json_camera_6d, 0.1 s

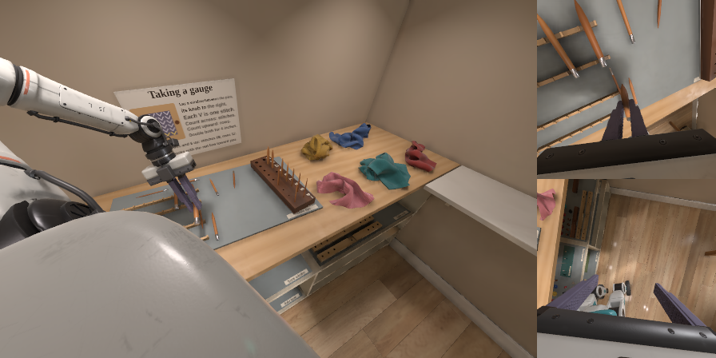R 344 241 49, 7 66 75, 51 62 -60, 128. L -238 88 578, 31 84 45, 94 -35 0, 14. Base. Head 42 41. Camera 544, 0 -75 -66
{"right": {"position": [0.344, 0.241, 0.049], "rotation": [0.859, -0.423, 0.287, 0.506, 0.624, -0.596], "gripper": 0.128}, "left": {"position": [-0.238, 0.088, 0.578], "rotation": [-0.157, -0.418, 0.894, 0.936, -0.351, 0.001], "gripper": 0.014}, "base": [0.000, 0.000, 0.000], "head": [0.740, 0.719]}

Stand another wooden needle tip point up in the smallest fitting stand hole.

{"right": {"position": [0.345, 0.241, 0.049], "rotation": [0.859, -0.423, 0.287, 0.506, 0.624, -0.595], "gripper": 0.128}, "left": {"position": [-0.220, 0.056, 0.589], "rotation": [-0.066, -0.525, 0.849, 0.929, -0.343, -0.140], "gripper": 0.000}, "base": [0.000, 0.000, 0.000], "head": [0.738, 0.720]}
